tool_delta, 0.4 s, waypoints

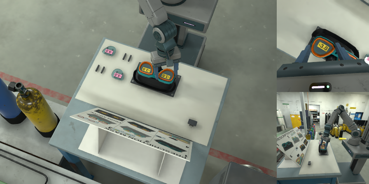R 105 1198 653, 8 96 -26, -97 1 -24, 70. Camera 1288, -1 90 43, 100 1 0

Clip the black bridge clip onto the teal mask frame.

R501500496500500500515
